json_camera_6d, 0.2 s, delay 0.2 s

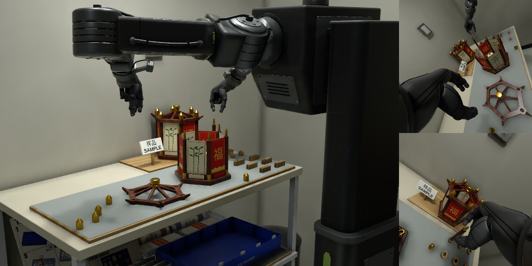R 67 -90 1743, -10 99 11, -69 -15 71, 15, tips 12 20 104, 13 58 106, 6 37 62, -8 34 56, -18 32 50. L -181 -64 1309, 1 97 22, -9 22 -97, 43, tips 12 -11 104, 20 -67 105, 6 -67 105, -8 -34 55, -18 -33 50. Base. Camera 507, 0 -98 -22
{"right": {"position": [0.067, -0.090, 1.743], "rotation": [-0.721, 0.008, -0.693, -0.686, -0.151, 0.712], "gripper": 0.015, "thumb": [0.012, 0.020, 0.104], "index": [0.013, 0.058, 0.106], "middle": [0.006, 0.037, 0.062], "ring": [-0.008, 0.034, 0.056], "little": [-0.018, 0.032, 0.050]}, "left": {"position": [-0.181, -0.064, 1.309], "rotation": [0.996, 0.014, -0.086, -0.087, 0.222, -0.971], "gripper": 0.043, "thumb": [0.012, -0.011, 0.104], "index": [0.020, -0.067, 0.105], "middle": [0.006, -0.067, 0.105], "ring": [-0.008, -0.034, 0.055], "little": [-0.018, -0.033, 0.050]}, "base": [0.000, 0.000, 0.000]}

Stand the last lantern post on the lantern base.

{"right": {"position": [0.062, -0.082, 1.796], "rotation": [-0.803, -0.010, -0.596, -0.586, -0.174, 0.791], "gripper": 0.015, "thumb": [0.012, 0.021, 0.104], "index": [0.012, 0.059, 0.105], "middle": [0.006, 0.037, 0.062], "ring": [-0.008, 0.034, 0.055], "little": [-0.017, 0.033, 0.049]}, "left": {"position": [-0.181, -0.064, 1.310], "rotation": [0.996, 0.014, -0.087, -0.088, 0.222, -0.971], "gripper": 0.043, "thumb": [0.013, -0.012, 0.104], "index": [0.020, -0.067, 0.105], "middle": [0.006, -0.067, 0.105], "ring": [-0.008, -0.034, 0.055], "little": [-0.018, -0.033, 0.050]}, "base": [0.000, 0.000, 0.000]}
